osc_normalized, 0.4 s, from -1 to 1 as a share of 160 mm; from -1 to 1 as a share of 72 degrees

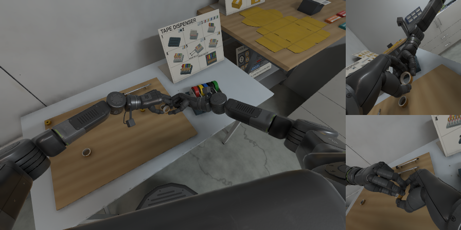R 467 -91 106, -18 91 -37, 98 16 -9, 18, tips 15 23 124, 15 70 125, 6 44 69, -10 40 62, -21 40 55. L 467 -79 112, 4 -53 -85, -18 83 -53, 31, tips 16 -22 124, 24 -69 125, 6 -67 125, -10 -43 56, -22 -42 51. Base. Head -13 56. Camera 65 -17 678, 53 -12 -84, -22 -97 0

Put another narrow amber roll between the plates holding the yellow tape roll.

[0.000, 0.000, 0.000, 0.000, 0.000, 0.000, 0.92, 0.000, 0.000, 0.000, 0.000, 0.000, 0.000, 0.000, 0.000, -0.018, 0.001, 0.002, -0.018, -0.004, 0.002, -0.015, 0.001, 0.002, 0.004, 0.000, 0.000, 0.000, 0.33, -0.005, 0.079, 0.013, 0.007, -0.050, 0.011, -0.002, -0.030, 0.011, 0.000, 0.000, 0.000, 0.000, 0.000, 0.000, 0.000, 0.000, 0.000, 0.000, 0.000]
